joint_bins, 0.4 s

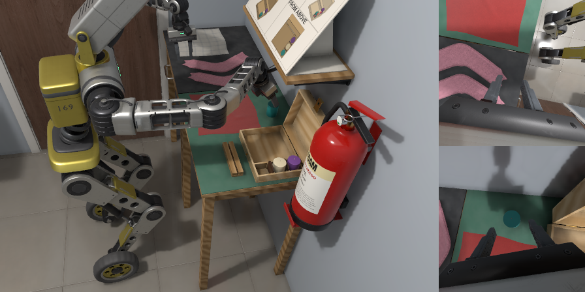R joints 92 17 -93 63 -104 64 -144, 656 -73 95, 48 12 -87, 24 -97 0, 69. L joints 106 64 -96 115 -76 84 -47, 399 230 133, 6 -19 -98, -99 14 -9, 40. Torso joints 317. Base. Camera 53 -1061 991, 27 64 -72, 94 -33 6

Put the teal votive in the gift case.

117 114 126 100 127 116 116 161 128 128 128 128 128 128 128 93 128 128 128 128
